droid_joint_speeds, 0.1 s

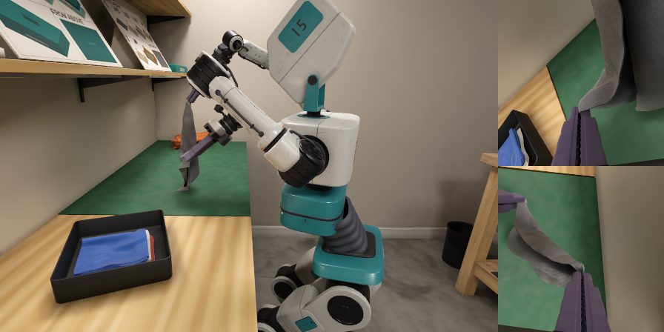R joints 138 21 -98 80 -73 79 -37, 543 -35 362, 58 20 -79, 79 8 60, 2. L joints 130 7 -110 111 -96 96 90, 481 88 166, 65 41 -64, 8 -87 -48, 2. Torso joints 223. Base. Camera -77 876 443, 36 -88 -31, -92 -39 2

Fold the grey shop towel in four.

[-0.11, 0.16, 0.03, 0.02, -0.05, -0.13, -0.34, 1.00, 0.17, 0.39, 0.09, 0.19, 0.03, -0.08, -0.88, 1.00, 0.000, 0.000, 0.000, 0.00]
